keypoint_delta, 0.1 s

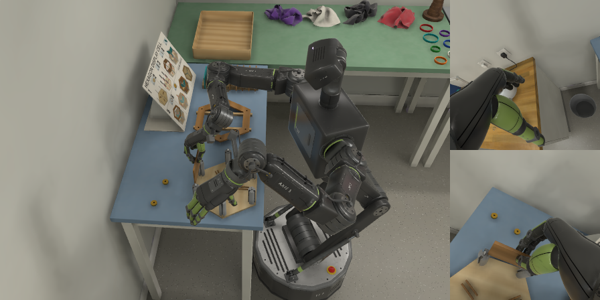R -147 1186 1016, -1 98 -18, -98 3 20, 2, tips 16 38 125, 24 54 125, 6 56 125, -10 43 57, -21 40 52. L -61 920 616, 1 100 0, 96 -1 26, 96, tips 15 12 123, 21 -106 124, 4 -106 125, -13 -107 122, -28 -104 102. Base. Camera 2207, -2 75 67, 100 3 0

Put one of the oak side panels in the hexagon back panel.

R502501499494500502503500500t501509497i499495498m500497499r500500499l501500500 L500500500 B500500500
